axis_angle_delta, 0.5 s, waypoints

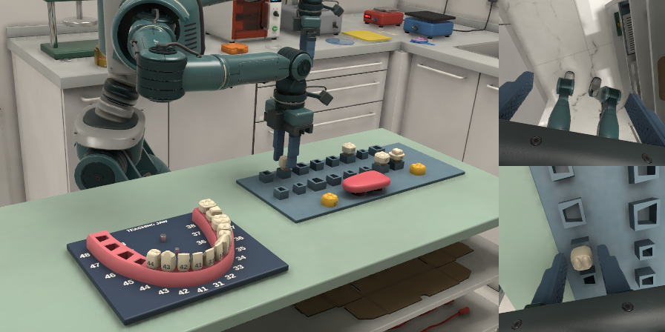R 343 -377 51, 0 0 -100, 51 -86 0, 37. L 454 112 159, 0 0 -100, 0 -100 0, 110. Base. Camera 156 -1611 560, 8 92 -39, 100 -7 5

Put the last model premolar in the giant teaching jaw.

right position: 0.0 0.0 -0.5; rotation: 0.21 -0.93 0.32 0.1; gripper: 0.0
left position: 0.0 0.0 0.0
base: 0.0 0.0 0.0
